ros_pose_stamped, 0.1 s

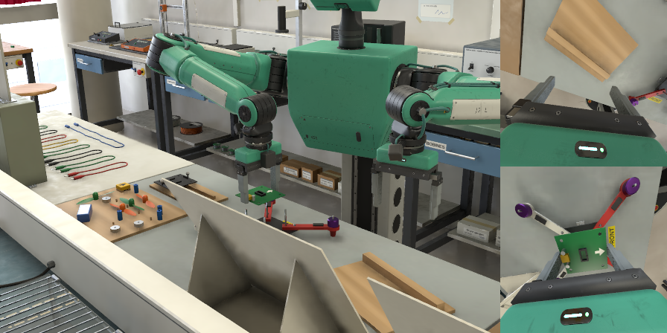R 527 0 109, -1 0 -100, -97 25 1, 87. L 564 384 170, 0 0 -100, -3 -100 0, 110. Base. Camera 1688 825 680, -76 -56 -33, -58 81 -4
right_pose: {position: {x: 0.5270, y: -0.0002, z: 0.1094}, orientation: {x: 0.611, y: -0.792, z: 0.000, w: 0.004}}
right_gripper: {position: 0.0868}
left_pose: {position: {x: 0.5645, y: 0.3844, z: 0.1704}, orientation: {x: -1.000, y: 0.017, z: 0.000, w: 0.002}}
left_gripper: {position: 0.1100}
base: {forward: 0.0000, left: 0.0000, turn_left: 0.000}

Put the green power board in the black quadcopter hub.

right_pose: {position: {x: 0.5334, y: 0.0157, z: 0.0966}, orientation: {x: 0.611, y: -0.792, z: -0.001, w: 0.000}}
right_gripper: {position: 0.0769}
left_pose: {position: {x: 0.5642, y: 0.3838, z: 0.1706}, orientation: {x: -1.000, y: 0.017, z: 0.000, w: 0.002}}
